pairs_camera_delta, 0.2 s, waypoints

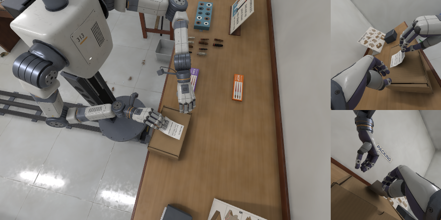R -15 57 801, 82 52 24, 43 -27 -86, 0, tips 16 46 122, 21 56 125, 4 56 126, -12 52 120, -27 52 109. L 81 -8 824, 5 60 80, -10 -79 61, 12, tips 15 -33 125, 21 -60 125, 4 -61 125, -12 -61 122, -28 -63 109. Base. Camera 1676, -3 -42 -90

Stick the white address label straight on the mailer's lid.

R: position x=-5 y=+4 z=+14 thumb thumb_x=+2 thumb_y=+12 thumb_z=-5 index index_x=-1 index_y=-12 index_z=-5 middle middle_x=+0 middle_y=-6 middle_z=-3 | L: position x=+0 y=+0 z=+0 grip=+1 thumb thumb_x=+0 thumb_y=+1 thumb_z=-1 index index_x=+0 index_y=+0 index_z=+1 middle middle_x=+0 middle_y=+0 middle_z=+1 ring ring_x=+0 ring_y=+0 ring_z=+0 little little_x=+0 little_y=+0 little_z=+0 | base forward=+0 left=+0 turn_left=+0.0
